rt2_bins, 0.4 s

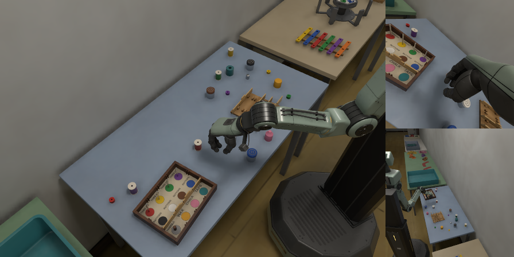R 570 -205 117, 0 1 -100, 52 -86 -1, 12, tips 19 41 148, 31 72 150, 8 72 149, -13 48 79. Base. Camera 916 355 1025, -25 -59 -77, -90 43 -4

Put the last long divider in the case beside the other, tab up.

0 63 101 146 128 128 126 228 128 128 128 128 128 128 128 128 128 128 128 128 128 128 128
